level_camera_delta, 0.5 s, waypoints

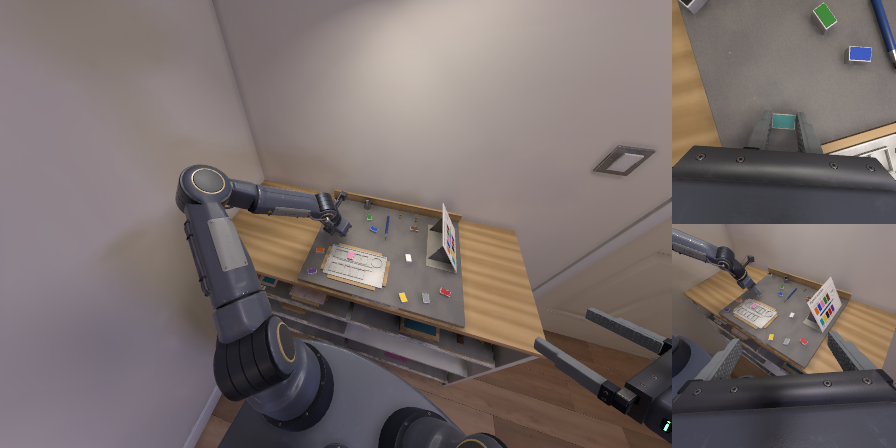R 364 368 102, -32 50 80, 93 0 37, 110. L 20 674 555, 26 91 33, 79 0 -61, 29. Base. Camera 715, 0 75 66, 100 0 0

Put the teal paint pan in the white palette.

R500500500 L496464475500527500495 B500500500
